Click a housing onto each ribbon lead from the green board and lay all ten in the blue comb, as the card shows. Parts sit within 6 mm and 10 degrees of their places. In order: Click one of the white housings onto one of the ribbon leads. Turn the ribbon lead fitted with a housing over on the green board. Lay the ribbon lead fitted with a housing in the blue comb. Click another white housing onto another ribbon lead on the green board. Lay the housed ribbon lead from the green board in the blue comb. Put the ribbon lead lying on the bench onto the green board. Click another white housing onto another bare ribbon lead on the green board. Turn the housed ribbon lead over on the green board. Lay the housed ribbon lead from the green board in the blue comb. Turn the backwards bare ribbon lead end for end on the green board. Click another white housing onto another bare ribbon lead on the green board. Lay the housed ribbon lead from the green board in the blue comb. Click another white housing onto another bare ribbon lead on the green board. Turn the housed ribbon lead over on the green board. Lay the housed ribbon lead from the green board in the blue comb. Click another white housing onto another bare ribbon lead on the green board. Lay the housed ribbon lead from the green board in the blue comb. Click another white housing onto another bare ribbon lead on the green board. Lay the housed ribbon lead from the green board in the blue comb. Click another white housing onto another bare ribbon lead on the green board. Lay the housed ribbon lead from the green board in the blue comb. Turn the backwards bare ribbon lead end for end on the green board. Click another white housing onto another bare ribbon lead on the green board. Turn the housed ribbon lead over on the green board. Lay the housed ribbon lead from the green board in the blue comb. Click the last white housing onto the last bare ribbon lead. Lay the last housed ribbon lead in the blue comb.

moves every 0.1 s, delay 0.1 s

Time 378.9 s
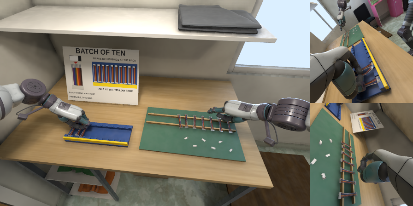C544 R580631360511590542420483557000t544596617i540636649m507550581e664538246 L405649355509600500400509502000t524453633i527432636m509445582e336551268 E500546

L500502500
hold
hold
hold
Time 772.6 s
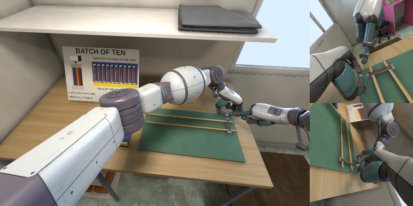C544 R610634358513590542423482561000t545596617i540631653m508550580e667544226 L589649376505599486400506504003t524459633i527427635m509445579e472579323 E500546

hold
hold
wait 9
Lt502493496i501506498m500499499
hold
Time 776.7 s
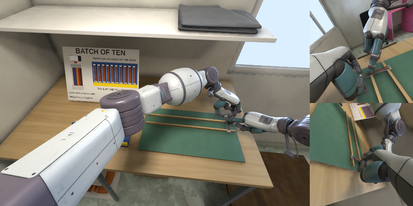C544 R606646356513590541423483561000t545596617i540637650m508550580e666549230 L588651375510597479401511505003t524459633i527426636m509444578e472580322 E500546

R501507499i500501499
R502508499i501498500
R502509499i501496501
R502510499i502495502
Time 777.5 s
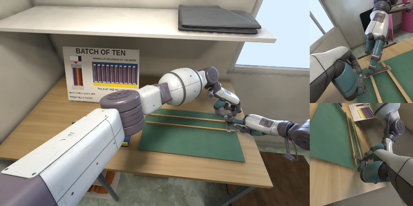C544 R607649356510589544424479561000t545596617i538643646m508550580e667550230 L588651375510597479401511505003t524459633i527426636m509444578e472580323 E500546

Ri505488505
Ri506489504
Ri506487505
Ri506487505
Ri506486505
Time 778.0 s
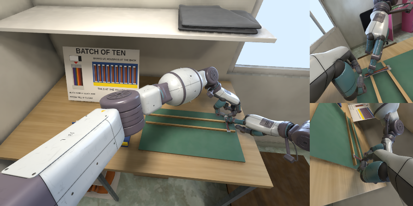C544 R607649356510589544424478561000t545596617i539642647m508550580e667549230 L588651375510597479401511505003t524459633i527426636m509444578e472580323 E500546

Ri506484505 L501501502
Ri505483506
R502510499i505483506
Ri505482506
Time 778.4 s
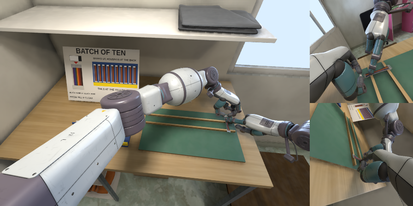C544 R607648356509589544424478561000t545596617i540640648m508550580e667549230 L588651375510597479401512505003t524459633i527426636m509444578e473580322 E500546

Ri505482506
Ri505481506
L500501501499499500500
R502511499i505481506 L498500499499497500500
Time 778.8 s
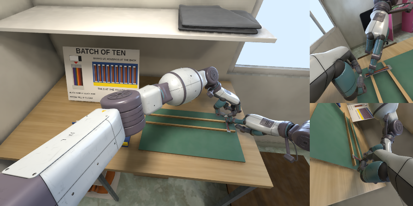C544 R607648356509589544425477562000t545596617i540639648m508550580e667549230 L588651375510597479401512505003t524459633i527426636m509444578e473580322 E500546

R501511499i504480506 L495500497499496500500
R500511499 L495501497500497500500
R500511500i504480505 L498501498
R500512500i504480505
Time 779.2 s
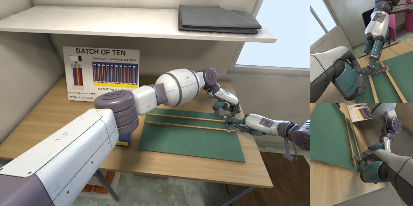C544 R606648357509589544425477561000t545596617i540637650m508550580e667550230 L587650374511597479401512501003t524459633i527426636m509444578e467582323 E500546

L501502501
R501513499 L501503501
hold
hold
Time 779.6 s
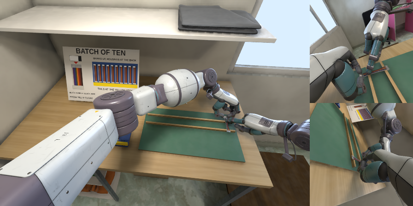C544 R606648357508589545425476561000t545596617i540635650m508550580e667550230 L587651373511597479401512501003t524459633i527426636m509444578e467582323 E500546

Ri505483504
L501502501
hold
Ri505484504
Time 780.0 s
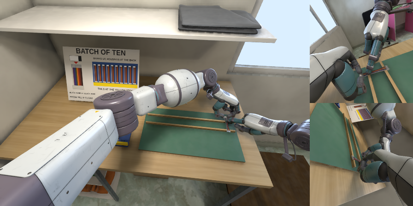C544 R606648357508589545425476561000t545596617i540635650m508550580e667550230 L587651373511597479401512501003t524459633i527426636m509444578e467582323 E500546

hold
Ri505485504 L501501501
L502501501
hold
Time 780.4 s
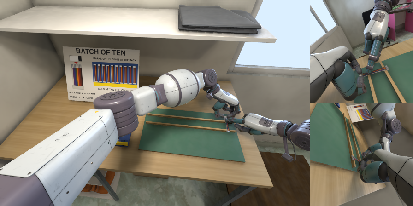C544 R606648357508589545425476561000t545596617i540635650m508550580e667550230 L587651373511597479401511501003t524459633i527426636m509444578e468582323 E500546

Ri505485504 L503501501
Ri505486504
L503501501
Ri505486504 L501501501499502500500
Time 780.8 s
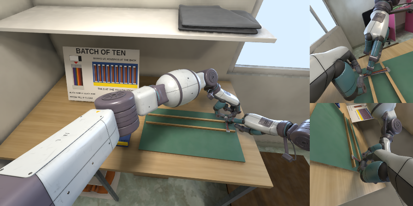C544 R606648357509589545425476561000t545596617i540635650m508550580e667550230 L588651373511597479401512501003t524459633i527427636m509444578e468582323 E500546

L501501500499505500500
L501501499500507500500
L501501499500507500500
L500501499500505500500
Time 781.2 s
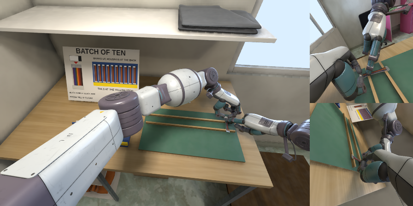C544 R606648357509589545425477561000t545596617i540635650m508550580e667550230 L588651373510597478401512509003t524459633i527426636m509444578e472581322 E500546

Ri506486504
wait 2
Ri505486504
hold
L500502502
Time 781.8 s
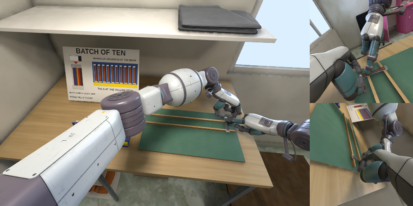C544 R606648357509589545425477561000t545596617i540636650m508550580e666550230 L588651372509597477401512511003t524459633i527426636m509444578e473581322 E500546

Ri505487504
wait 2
L500502501
hold
L500502500
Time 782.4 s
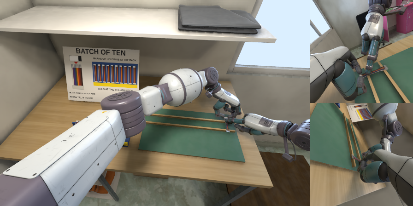C544 R606648357509589545425477561000t545596617i540636650m508550580e666550230 L587651373509597478401512511003t524459633i527426636m509444578e473581322 E500546

hold
hold
hold
Lt500497498i501504498
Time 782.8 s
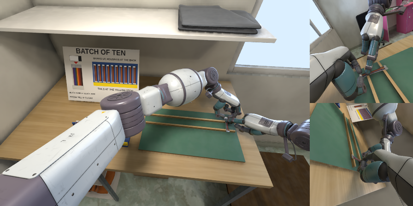C544 R606648357509589545425477561000t545596617i540636650m508550580e666550230 L587651372509597478401512511003t524459633i527426636m509444578e473581322 E500546

Lt500501500i500501500
Li500499500
hold
Lt500502500i500498500
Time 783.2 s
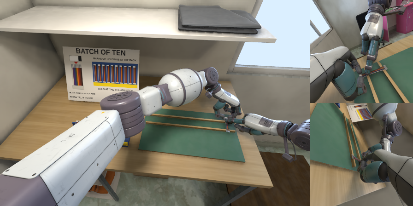C544 R606648357509589545425477561000t545596617i540636650m508550580e667550230 L587651372509597478401512511004t524459633i527426636m509444578e473581322 E500546

Lt500503500i500497500m500501502
Ri504487504 Lt500504500i499495499m500501507
Lt500502500
Lm500500507
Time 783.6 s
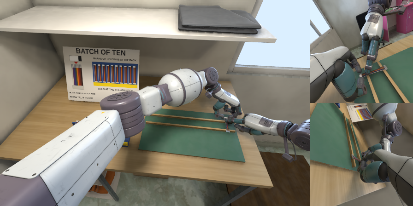C544 R606648357509589545425477561000t545596617i540636650m508550580e667550230 L587651372509597478401512511009t524463633i526421635m509445584e473581322 E500546

Lm500500507
Lm500500506
Lm500501505
L501502504501497501500i500501500
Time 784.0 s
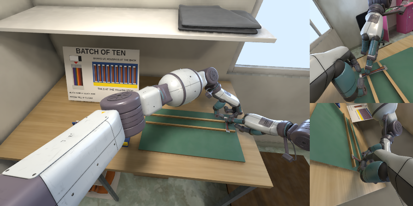C544 R606648357509589545425477561000t545596617i540636650m508550580e667550230 L587651372509597478401512511010t524463633i526420635m509445591e473581322 E500546

L502502507503493502500
L503502510504489503500e488493506
L503503511505488504500
Ri505488504 L503502509505491503500
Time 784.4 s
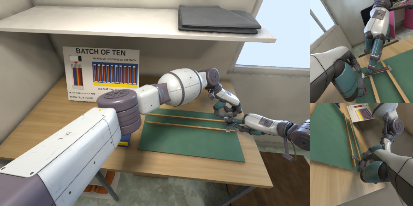C544 R606648357509589545425477561000t545596617i540636650m508550580e667550230 L588651376507598484400507498009t524463633i526421635m509446593e469579324 E500546

L502502505503495501500
hold
Ri504488503
hold
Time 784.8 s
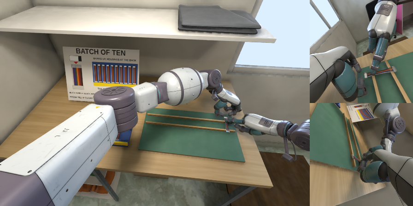C544 R606648357509589545424477561000t545596617i540636650m508550580e667550230 L588651377507599487400506494009t524463633i526421635m509446593e468578325 E500546

Lt500499500i500501500
L500502501t500496500i500505500
R502513499 L500504501i501505500
R502514499 L500505501t500496500i501505500
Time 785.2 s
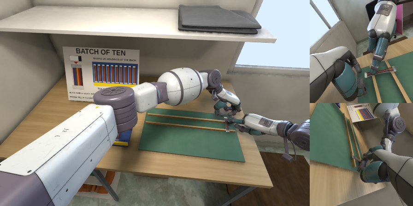C544 R606648357509589545424477561000t545596617i540636649m508550580e667550230 L588652377507599487400507494004t524460633i526425635m509446593e467579325 E500546

Lt500497500i501505500
Ri505487504 L501504501500500501500i500505500
R502514500 L500505502t500497500i500505500
R502515500 L500504501t500497500i500505500
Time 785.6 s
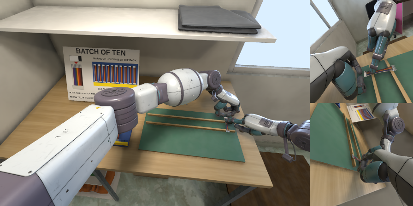C544 R606648357508589545425476561000t545596617i540637649m508550580e667550230 L588653377507599487400506494000t524457633i527430636m509446593e468579324 E500546

L499503500t500496500i501505500
Lt500496500
Ri505486504 Lt500496500
Lt500496500
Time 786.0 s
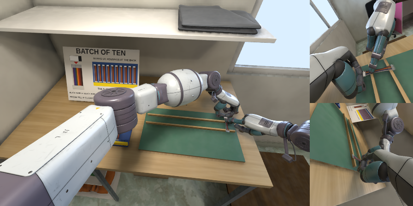C544 R606648357508589545425476561000t545596617i540637649m508550580e667550230 L588653377507599487400506494000t524453633i528435636m509446593e468579325 E500546

Lt500499500
Lt500499499i500502499m500500499
Lt500499499m500500497
Lm500501496
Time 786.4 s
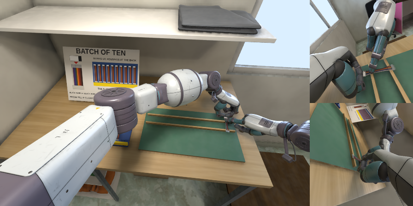C544 R606648357508589545425476561000t545596617i540637649m508550580e667550230 L588653377507599487400506494000t524452633i528435636m509446592e468579325 E500546

Ri506486505 Lm500500496
Lm500500497
Ri506485505 Lm500499497
R501515500i506485504
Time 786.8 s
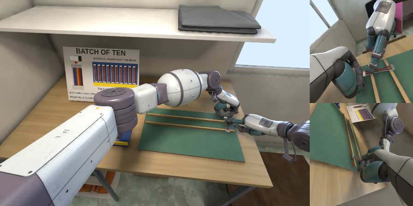C544 R606648357508589545425476561000t545596617i540637650m508550580e667550230 L588653377507599487400506494000t524452633i528435636m509446587e468579325 E500546

Ri506486504
Lm500500499
Ri506486504
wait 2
R502515501
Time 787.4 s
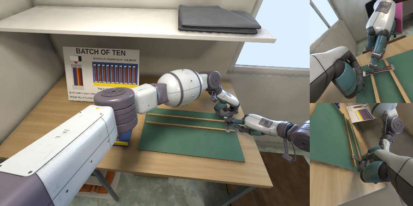C544 R606648357508589545425475561000t545596617i540636650m508550580e667550230 L588653377507599487400506494000t524452633i528435636m509446585e468579325 E500546

R502515502
R502515503
R503515503i505486503
R503516503
